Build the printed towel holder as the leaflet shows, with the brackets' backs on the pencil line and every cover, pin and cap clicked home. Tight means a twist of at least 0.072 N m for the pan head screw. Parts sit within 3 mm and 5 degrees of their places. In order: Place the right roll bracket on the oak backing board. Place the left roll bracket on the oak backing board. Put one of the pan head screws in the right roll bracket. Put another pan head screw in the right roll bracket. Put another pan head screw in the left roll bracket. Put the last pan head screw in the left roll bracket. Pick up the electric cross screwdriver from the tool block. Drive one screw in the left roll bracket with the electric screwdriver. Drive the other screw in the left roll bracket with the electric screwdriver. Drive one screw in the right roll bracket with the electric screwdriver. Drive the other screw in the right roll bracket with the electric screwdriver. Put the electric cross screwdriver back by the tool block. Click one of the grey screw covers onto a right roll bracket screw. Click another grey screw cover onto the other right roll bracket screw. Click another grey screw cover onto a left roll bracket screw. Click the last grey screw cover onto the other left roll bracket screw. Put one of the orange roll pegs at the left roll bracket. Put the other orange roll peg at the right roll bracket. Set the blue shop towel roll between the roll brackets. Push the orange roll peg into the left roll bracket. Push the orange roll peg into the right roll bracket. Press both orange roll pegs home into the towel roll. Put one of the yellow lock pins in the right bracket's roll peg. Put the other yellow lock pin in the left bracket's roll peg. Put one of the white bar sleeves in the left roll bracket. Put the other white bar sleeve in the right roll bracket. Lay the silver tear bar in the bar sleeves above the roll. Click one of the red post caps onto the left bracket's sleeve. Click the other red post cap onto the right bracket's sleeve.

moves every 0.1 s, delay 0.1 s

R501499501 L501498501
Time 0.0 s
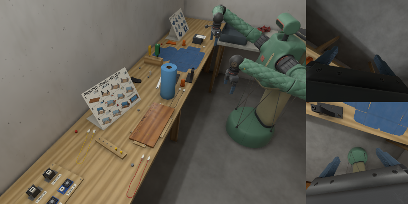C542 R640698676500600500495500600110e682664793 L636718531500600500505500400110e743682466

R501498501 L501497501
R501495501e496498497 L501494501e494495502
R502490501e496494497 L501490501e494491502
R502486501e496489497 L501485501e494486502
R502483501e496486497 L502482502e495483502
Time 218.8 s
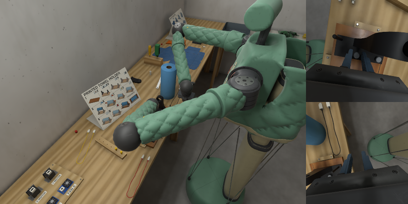C542 R563743523516593534590500457029e556646621 L491764467485594469410500543027e477653374

L501486500e499493501
L500489498e499492501
L500493497e500496499
hold
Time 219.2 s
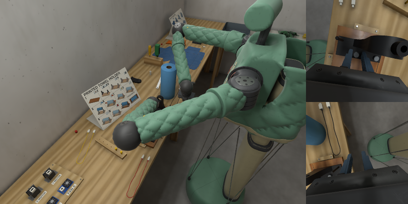C542 R563743523516593534590500457029e556646621 L491759466485594469410500543027e477650373

hold
L501499501500500500473
hold
hold
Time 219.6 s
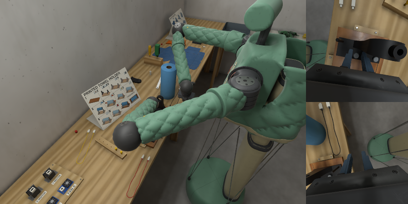C542 R563743523516593534590500457029e556646621 L490759466486594469410500543025e478650373

hold
hold
L502501500
L502505500
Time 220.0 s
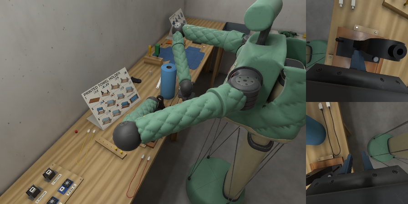C542 R563743523516593534590500457029e556646621 L490759466486594469410500543000e478650373

L501507500
L500507500
L500509499
L500511498
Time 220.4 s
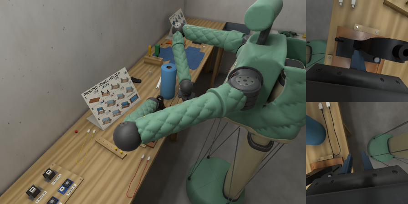C542 R563743523516593534590500457029e556646621 L491761466485594469410500543000e477651373

L500512498
L500514498
L500515498500500500500
hold
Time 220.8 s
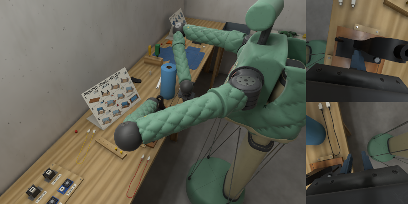C542 R563743523516593534590500457029e556646621 L491761466485594469410500543000e477651373

hold
L500509498
L500504499
L501499500
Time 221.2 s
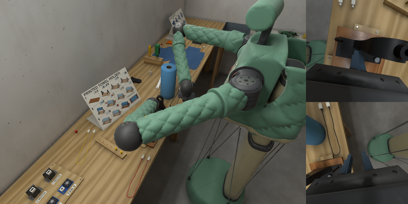C542 R563744523516593534590500457029e556646621 L491761466485594469410500544000e478651373

L501496500
L501495501
L502496501500500501527
hold
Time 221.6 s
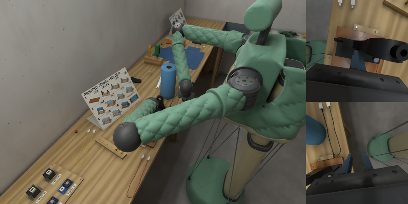C542 R563743523516593534590500457029e556646621 L490760466485594469410500543000e478651373

hold
hold
hold
L502502502
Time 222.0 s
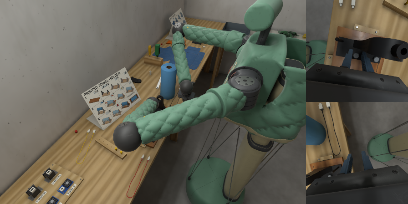C542 R563743523516593534590500457029e556646621 L491760466485594469410500543027e478651373

L503505503
L503505503
L501504501
L501502500
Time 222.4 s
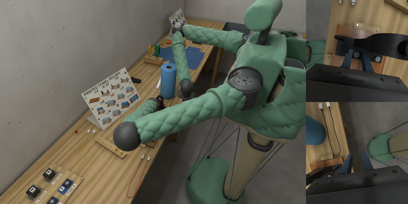C542 R563743523516593534590500457029e556646621 L491763467485594469410500544027e477653374

hold
hold
L501499501500500500473
hold
hold
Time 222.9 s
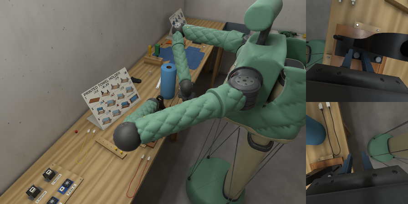C542 R563743523516593534590500457029e556646621 L491763467485594469410500543021e477653374

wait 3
L502498500
L502497500e498497504
L502496500
hold
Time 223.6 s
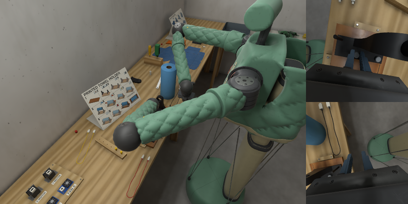C542 R563743523516593534590500457029e556646621 L491763467485594470410500544016e477652375

hold
R499490508497497502500 L501496500500500500511
R495480518494493503500 L501494500
R492470527491490504500 L502485501
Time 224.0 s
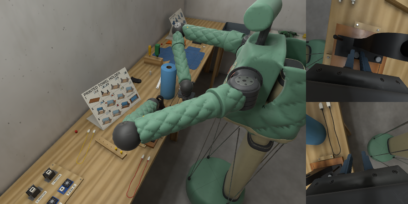C542 R562741525514594532591500459029e560642626 L491763466485594470410500544018e477652374

R492464532489487504537 L502475503
R491460534488486504500 L502464507
R491459534487486503500e570466546 L501456509
R493459533487486502500 L499450508
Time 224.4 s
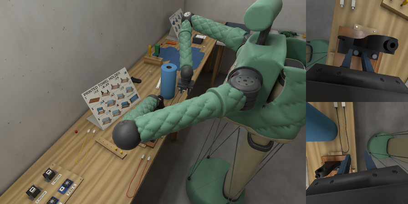C542 R558726538504598518597500477061e586627646 L491751468485594470410500544027e477645373

R495460532487487502500 L498449503
R496460533487487501500 L495453490
R497460534488486501500 L492459476
R498460535488486500500e573493520 L487474461e518483460
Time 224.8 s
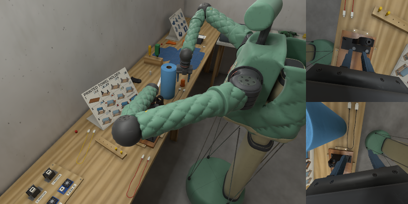C542 R556709552500600499600500496066e619621660 L489731467485594470410500544027e481637364

R499461536487486499500e568497515 L485489452e524490455
R500463537487486498500e561502511 L483503449e526500455
R501467539488486498500e552505507 L483510450e526506459
R502473544488486497500e546509505 L482516451e526507461
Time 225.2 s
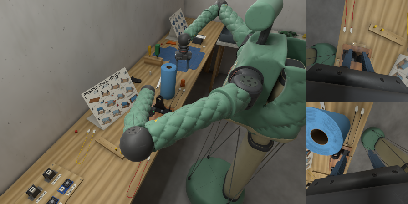C542 R556694568503598481599500516066e647620665 L483728448485594470410500544027e493635343

R503479547487486497500e537511502 L481517452
R505493546488486496500e525512501 L480516455
R506507546488486495500e516514501 L480517455
R506522542488485494500e504515501 L478517456
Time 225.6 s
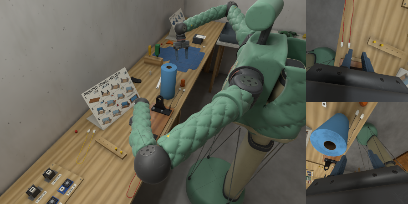C542 R557688587513593465593500536066e662626665 L474735428485594470410500544027e505638328

R506533536489485494500 L479515460
R505542529489486494500 L481512466
R505545523490486493500 L485508474
R504547518490486493500e471516501 L489505482
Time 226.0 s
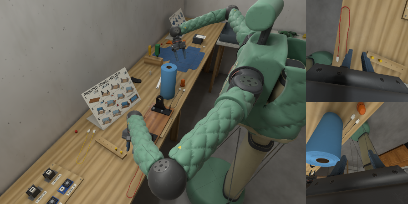C542 R559702602529584454584500554066e660633666 L466742413486594470410500543027e514640320

R504549516490486492500e464515500 L493503488
R505551515491486492500e459517499 L497500493
R505550512492486491500
R504550511492486491500
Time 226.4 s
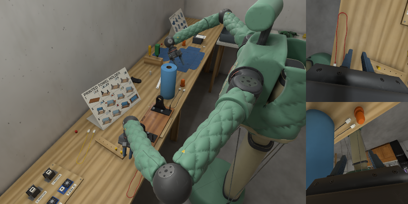C542 R560723608548572450571500570066e647640666 L462743408485594470410500544027e516640318

R504550510492486491500
R504548509493487491500e452525491
R504546508494487490500e453525489
R503539507495489492500e456524488
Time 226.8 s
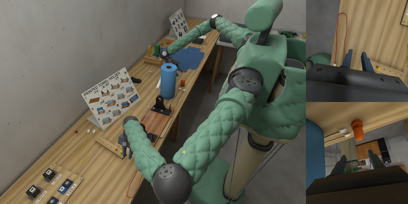C542 R561744612567558454556500583066e629650663 L462743408485594469410500544027e516640318

R502532505496491494500
R502521504498494496500
R502514503499496497500
R502506502 L502498500
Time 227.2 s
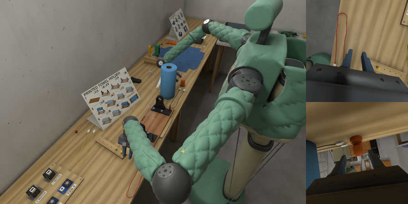C542 R561757615577549459547500588066e621657660 L462743408485594469410500544027e516640318

R502501500500499500500
hold
hold
hold
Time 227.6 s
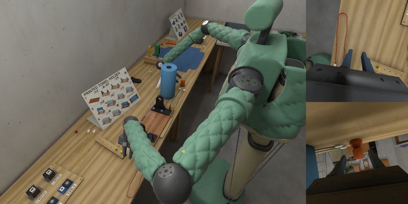C542 R562758615578549460545500589066e620657660 L463743408485594470410500544027e516640318

hold
R501499501
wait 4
R506507499
R511515497
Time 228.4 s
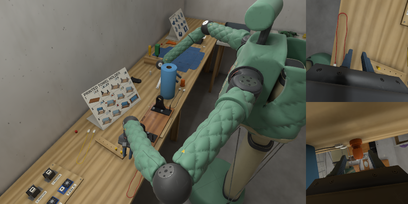C542 R562759615578549460545500589066e620657660 L463743408485594470410500544027e516640318

R514517495500500499500
R514514494
R515512493e496506498
R514510494
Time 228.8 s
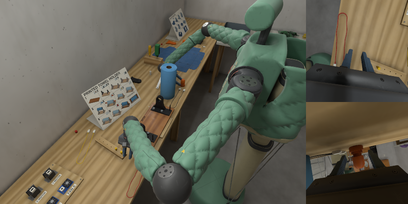C542 R568766612578548460545500589066e621660659 L463743408485594469410500544027e516640318

R512508495
R510506496
R506503498
hold
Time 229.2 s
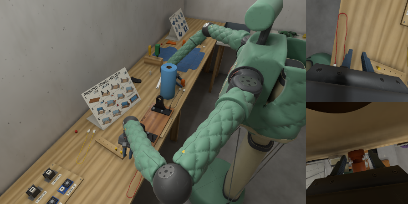C542 R571768610578548460545500589066e623661660 L463743408485594470410500544027e516640318

hold
hold
R501499500500500500460
R501499500500500500460
R501499500500500501460
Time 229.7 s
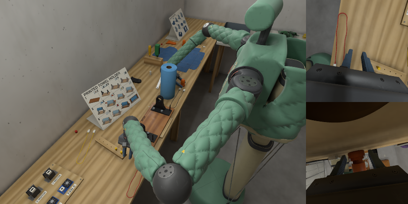C542 R571768610578548460545500589053e623661660 L463743408485594470410500544027e516640318

R501499500500500501460
R502499501500500500490
R502499500500500500490
R501499500500500500490
hold
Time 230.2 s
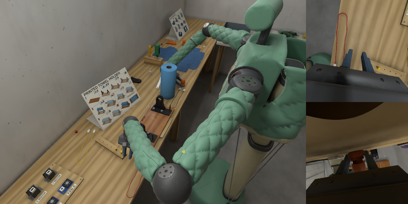C542 R571768610578548460545500589044e623661660 L463743408485594469410500544027e516640318

hold
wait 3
R502487500 L497498491
R504474500 L492498481
R510461498e513482506 L489498472
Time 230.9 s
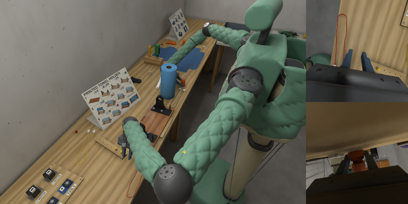C542 R571764610578549460545500589044e625659661 L461743405485594469410500544027e518640316

R517454495e518479507 L488499468
R521450491e522478507 L489499471
R521449489500499500500 L491498477
R519448486502496502500 L493498484
